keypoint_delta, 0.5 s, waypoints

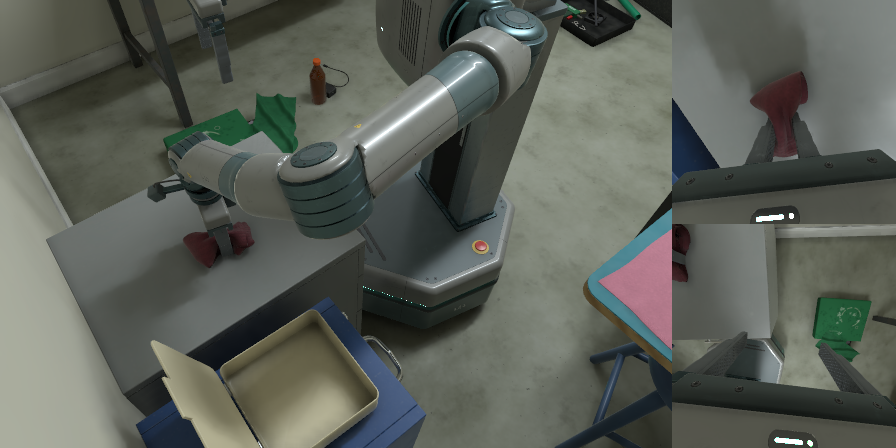R -276 704 971, 0 100 0, -45 0 89, 128. L -250 898 613, 0 100 0, -41 0 91, 27. Base. Camera 893, -1 81 59, 100 2 0

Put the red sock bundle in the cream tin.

R500500500 L512435480501499495498499504
